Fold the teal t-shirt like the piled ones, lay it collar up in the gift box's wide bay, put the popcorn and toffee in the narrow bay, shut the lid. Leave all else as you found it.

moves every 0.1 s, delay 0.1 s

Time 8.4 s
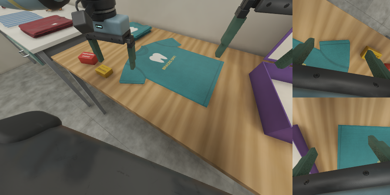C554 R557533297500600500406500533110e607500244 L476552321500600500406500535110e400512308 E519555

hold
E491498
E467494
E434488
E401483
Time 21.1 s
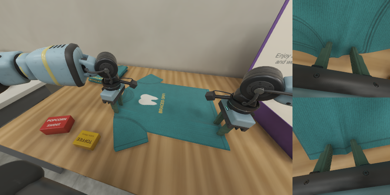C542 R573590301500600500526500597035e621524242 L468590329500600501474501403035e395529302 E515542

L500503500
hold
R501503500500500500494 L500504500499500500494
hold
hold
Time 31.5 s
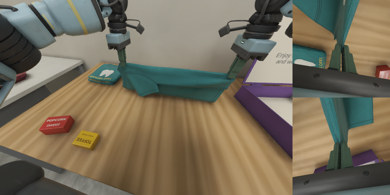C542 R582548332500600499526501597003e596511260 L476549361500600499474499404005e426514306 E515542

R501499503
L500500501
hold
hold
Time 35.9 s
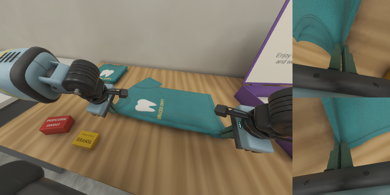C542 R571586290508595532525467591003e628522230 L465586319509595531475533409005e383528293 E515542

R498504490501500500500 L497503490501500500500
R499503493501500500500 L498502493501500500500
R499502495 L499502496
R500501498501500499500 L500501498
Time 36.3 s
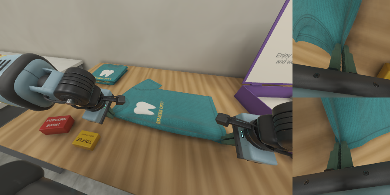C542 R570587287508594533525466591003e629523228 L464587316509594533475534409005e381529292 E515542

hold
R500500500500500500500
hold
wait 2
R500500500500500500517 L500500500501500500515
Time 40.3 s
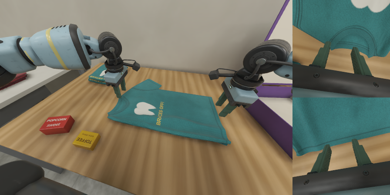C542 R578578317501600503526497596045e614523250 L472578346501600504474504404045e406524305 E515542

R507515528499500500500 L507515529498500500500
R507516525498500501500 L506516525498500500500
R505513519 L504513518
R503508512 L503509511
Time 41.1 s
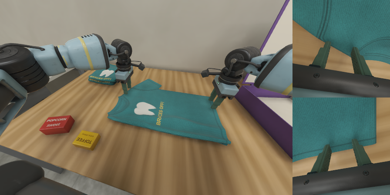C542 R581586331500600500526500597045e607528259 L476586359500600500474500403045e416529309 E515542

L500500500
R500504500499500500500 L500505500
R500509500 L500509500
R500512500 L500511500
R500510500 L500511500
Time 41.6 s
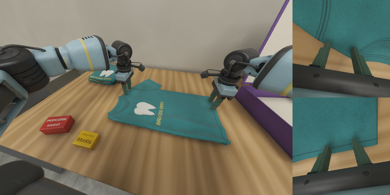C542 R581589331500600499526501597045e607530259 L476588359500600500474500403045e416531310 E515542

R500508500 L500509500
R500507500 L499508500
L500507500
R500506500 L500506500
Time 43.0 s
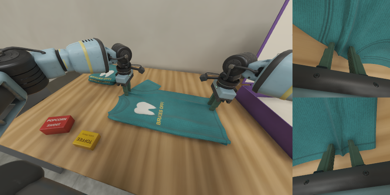C542 R581590330500600501526499596029e608530258 L476590358500600501474501403030e415531309 E515542

R500504496 L498504497
R500504497500500500495 L498504497500500500496
R499504497 L498504497
R500504497499500500495 L499504497499500501494
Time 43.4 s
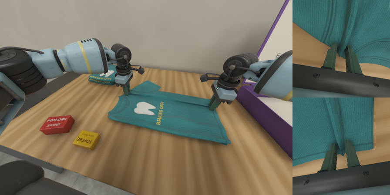C542 R581590329500600501526499596019e609530257 L475590357500600501474501403019e414531309 E515542

R500504497 L499504497
R500504497500500500495 L499504498500500500496
R500504496 L499504497
R500504497499500500497 L499504497500500501497
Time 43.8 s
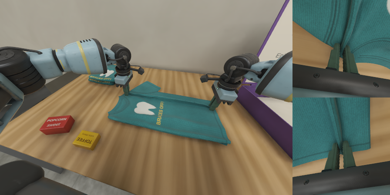C542 R580590327500600501526499596009e610530257 L475590356500600501474501403009e413531309 E515542

R500503497 L499504498
L499504499
R500504499 L499504499499500500500
L499504499
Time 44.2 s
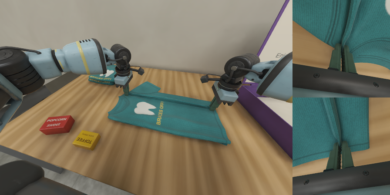C542 R580590327499600500526500596005e610530256 L475590355500600501474501403005e413531309 E515542

hold
hold
hold
L499505499
hold
L499504499
hold
hold
hold
hold
hold
L499505500
hold
L499504500
hold
hold
hold
hold
hold
hold
hold
hold
L499505500
hold
L499504500
hold
hold
hold
hold
hold
hold
hold
hold
hold
L499505500
hold
L499504500
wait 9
L499505500
hold
L499504500
hold
hold
R500503499 L499503499
R500501499 L499501499
R500497499 L499497499
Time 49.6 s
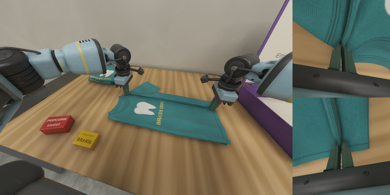C542 R580590326500600500526500596005e610530256 L475589355500600501474501403005e412531309 E515542

R500492498500499499500 L498492499
R500486497 L498486498
R500483497 L499483496
R500481496 L499481495
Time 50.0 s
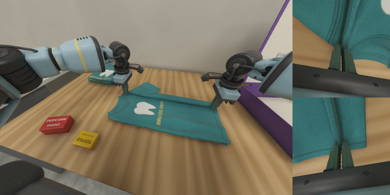C542 R580586325500600500525500597005e611527255 L474585354500600500474500403005e411529308 E515542

R499479494 L498480494499500500500
R499478493 L498479493
R498479492 L498479493
R498480491 L497479491
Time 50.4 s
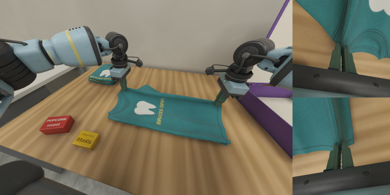C542 R580576323500600500526500597005e612523253 L474576351500600500474500403005e410525307 E515542

R498481490 L497480490
R497480488 L497481488
R497481487499500500500 L497481487
R497481486 L497482487
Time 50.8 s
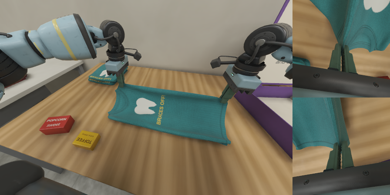C542 R578568318500600500525500597005e613519250 L472568346500600500474500403005e407521305 E515542

R496483486 L497483487
R496483486e503489491 L496483486e493489494
R496484485 L496484485
R496484484 L496485484
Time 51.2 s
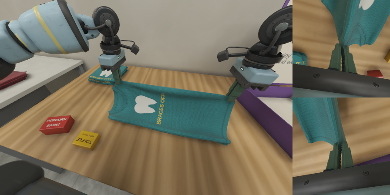C542 R577560312500600500526500597005e615515246 L470560340500600500474500403005e403517302 E515542

R496485484 L496485484
R496486483 L496485483
R496487482 L496486482
R496488481 L495488481
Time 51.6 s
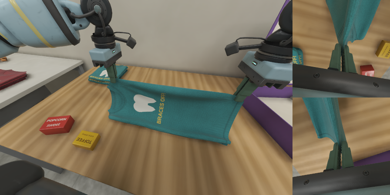C542 R575554305500600500525500597005e617512242 L469553333500600500474500403005e400515300 E515542

R495489481 L495489481
R495490481 L495490482
R495491480 L495491481
R496493481e503492489 L496493482
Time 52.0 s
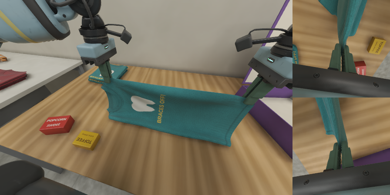C542 R572549296500600500525500597005e619511238 L466549325500600500474500403005e396513297 E515542

R496494483e503493490 L496494483e492495493
R497495486 L497496486e494495494
R498497489 L498496490
R498499493 L498498493
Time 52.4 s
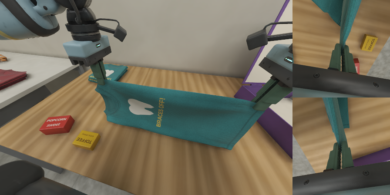C542 R571546290500600500525500597005e620509234 L465546319500600500474500403005e393512295 E515542

R499499496 L498499496
L499500498
hold
R500500500
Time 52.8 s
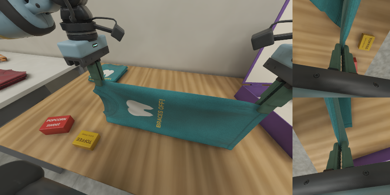C542 R570546288500600500525500597005e621508233 L464546316499600499474499403005e392512294 E515542

hold
hold
hold
hold
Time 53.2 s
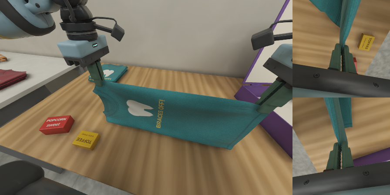C542 R570546288500600500525500597005e621508233 L464546316499600499474499403005e392512294 E515542

R499500500
hold
hold
hold
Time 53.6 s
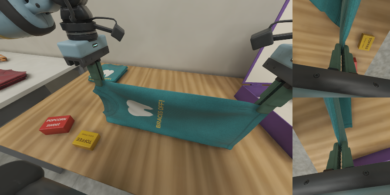C542 R570546288500600500525500597005e620508234 L464546316499600499474499403005e392512294 E515542

hold
R501500501 L501500501
R501501503 L501501503
R502502505 L501502506
R502504507499500500500 L502504508499501500500
R503505510498501500500 L503505510
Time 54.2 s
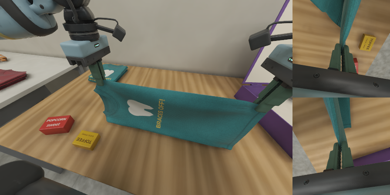C542 R571547290500600499525501597005e620509235 L465547319499600499474499404005e394512295 E515542

R504506513498501500500 L503507513499500500500
R504508515498500501500 L504509514498500500500
R504510515498500501500 L504510515498500501500
R505512515498500501500 L504512515498500501500
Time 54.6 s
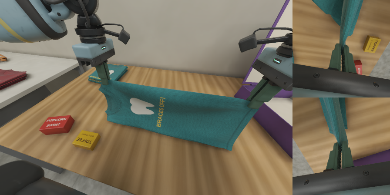C542 R572550296499600496526505596005e618511239 L467550325499600496474496404005e397514298 E515542

R504513514498500500500 L503513514498500501500
R503514513497500500500 L503514512497500501500
R503515512497500501500 L503515512497500500500
R503517511497500501500 L503517511497500501500e507505505
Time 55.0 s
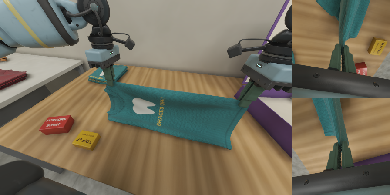C542 R574556302498600491526509596005e617514243 L468557330498600492474492404005e401517301 E515542

R503517510497500501500 L502517511497500501500e508504505
R503517510497500501500e495504508 L503517511497500501500
R503518511497500501500e494504509 L503517510497500501500
R503517512497500501500e494507510 L502517510496500501500
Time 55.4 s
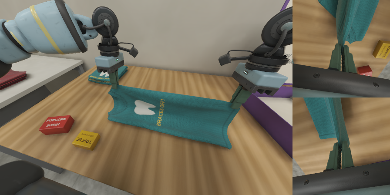C542 R575564306496599486526514596005e615517247 L470564335496599487474486404005e405519303 E515542

R503516511496500500500e493510512 L502517511496500501500
R503516511496500500500e493510511 L503516512496500501500
R503516511496500501500 L503516512496500501500
R503516512496500501500 L503516511496500501500
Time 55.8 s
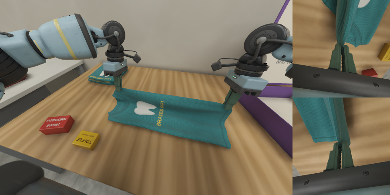C542 R577570311495598481526520595005e612520251 L471570340495598481474481405005e408522306 E515542

R503516512497500501500 L503515512497500501500
R503516512497500501500 L503515512497500501500
R503514513496500501500 L503515513496500501500
R503513514496500501500 L503514514496500501500
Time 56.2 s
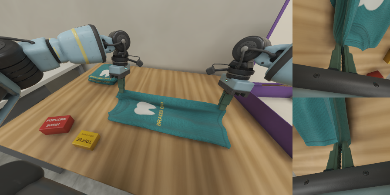C542 R578577316493597475525525593005e608525256 L472577345493597476474475407005e415526308 E515542

R504513515496500501500 L504513514496500501500
R504512515496500501500 L504512514496500501500
R504511515497500500500 L504511515497500501500
R504509515498500500500 L503509515498500501500
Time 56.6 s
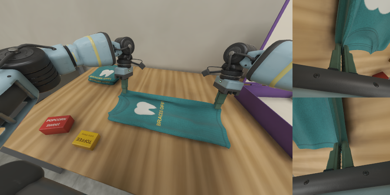C542 R580583323492595469525532591005e599530265 L474583352492595469475468409005e426531311 E515542

R503507513 L503507513
R503505511499500500500 L503506511499500500500
R503504509 L502504509
R502503506 L501503506
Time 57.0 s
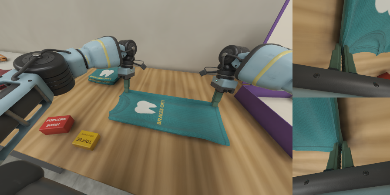C542 R581586328491594467525534591005e591533269 L475586357492594467475466409005e435534312 E515542

R501502503 L500502503
hold
R500500501
hold
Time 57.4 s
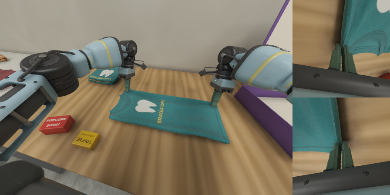C542 R582586329491594467525534591005e590534270 L476586358491594468475467409005e436534312 E515542

hold
hold
R500500500500500500515 L501500501499500501516
R500500501500500500535 L501500502499500501536
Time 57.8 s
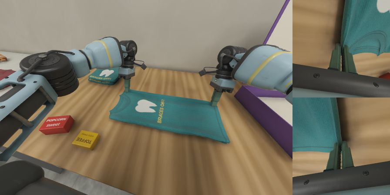C542 R582586329491594467525534591010e590534270 L476586358491594467475466409005e437535312 E515542

R501499503 L501499502
R501498504502500500521 L500498503502500500540
R500498504503500499500 L501497504503500499500
R501496504504500499500 L501496504504500499500
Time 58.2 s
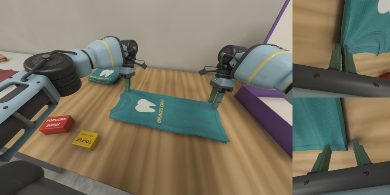C542 R582586330492595469525532591045e589534271 L476585359491595469475468409010e438534312 E515542

R502493505506500498500 L501493506507500498500
R502488506509500498500 L501489506509500498500
R500484503510500498500 L501484503510500498500
R500482498511500498500 L501482499510500497500
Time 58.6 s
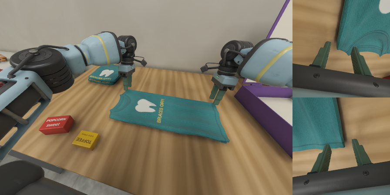C542 R582581332495598481526520595045e595529267 L477581361494598481474480405045e431530311 E515542

R499482493511500497500 L498481494511500497500
R497483489510500497500e525482478 L497483490511500497500
R497489492506500499500 L498490492e480488494
Le494495497
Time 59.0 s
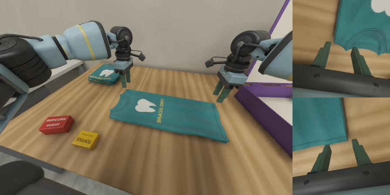C542 R582574329499600494526506596045e603523260 L476574358498600494474494404045e421525309 E515542

L501500501500499500500
hold
L500499500500500500500
hold
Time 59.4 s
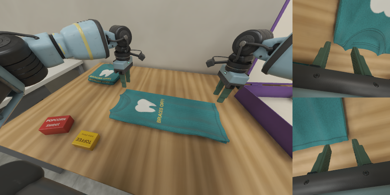C542 R582574329498600495526506596045e604522259 L476574358498600495474494404045e419524309 E515542

hold
R499501501500501500500 L500500497500499500500
R498500501500503500500 L501500493500497500500
R495500502501506499500 L503500487501494500500
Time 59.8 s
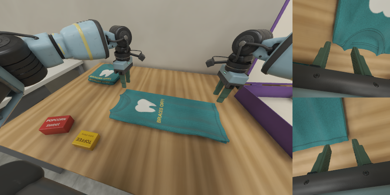C542 R581574329498600495528506596045e604522259 L476574357498600495476494403045e418524309 E515542

R493500504501509499500 L505500481501491500503
R490500506501512500500 L506500475501488500500
R487500507501515500503 L509500471501485500500
R485501507501517499500 L511500468501483500500
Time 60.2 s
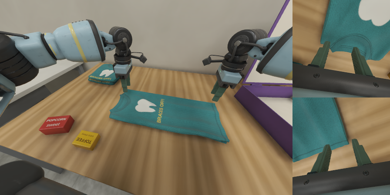C542 R577574332498600496545504589045e601522261 L478574346499600496494496400048e413522307 E515542

R484501507501518499500 L512500467501482500500
R482501507501518499500 L512501468501481500500
R482501507501518499500 L513501470501481500500e499491497
R481502507501518500500 L514501472500482500500e503490498
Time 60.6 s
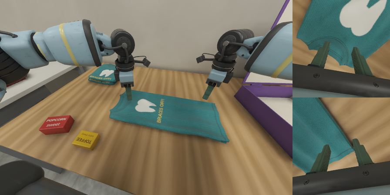C542 R570575335500600498568502574048e596522264 L484575332500600498522498402048e411519306 E515542

R481502507502518500500 L515502475501482500503
R481502506501519499500 L516502477501481500500
R480502506501518499503 L516502479501482500500
R479502505501518499500 L516502481500482500500
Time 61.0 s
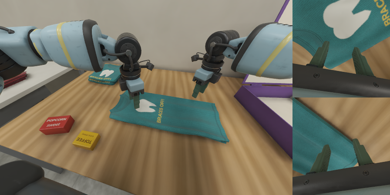C542 R561576338500600500585500552051e590521267 L490576322500600500547500412051e414517306 E515542

R479503505500518500500 L517503482500482500500
R478503505500518500500 L518503483500482500500
R476505504500518500500 L520504484500482500503
R475505504501519500500 L521504484500481500500e520493501
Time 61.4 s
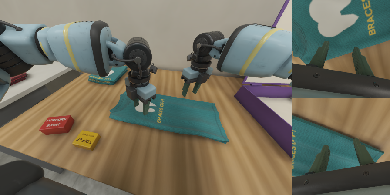C542 R551577340501600500596499527051e583522271 L498577314500600500570500428054e421515306 E515542

R475506504501519500503 L522505485500481500500e522492500
R474506503500518501500 L523506487500482500500
R472507503500518501500 L524507488500482500500
R474506504500517500500 L524506490500482499500
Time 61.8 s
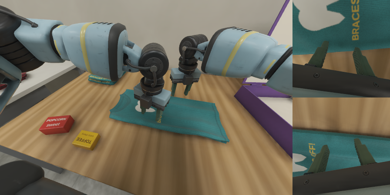C542 R540580342500600500600500498054e574523274 L508580307500600500587500451054e431512306 E515542

R475506503500516500500 L522506492500484499503
R479506502500514500500 L519505494500487500500
R484505501500510500500 L515505496500489500500
R489504500500507500500 L511503498500492500500
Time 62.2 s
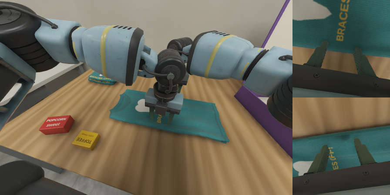C542 R530582343500600500598500478054e566525276 L516582304500600500595500470057e440512306 E515542

R493502501500504500500 L506502499500496500500
hold
R499500500
hold
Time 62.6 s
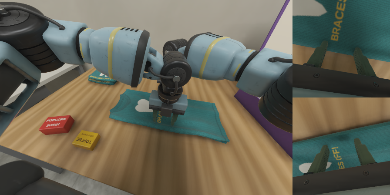C542 R529583343500600500597500474054e564525276 L518583304500600500596500474057e441512306 E515542

hold
R500503500 L500503500
R500509500 L501509500
R500513500 L501513500
R500513500 L500513500
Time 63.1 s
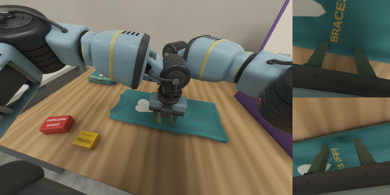C542 R529586343500600500597500475054e565527276 L518586304500600500596500473057e442514307 E515542

R500512500 L499512500500500500497
R500510500 L500510500
R500508500 L500508500
L500507500
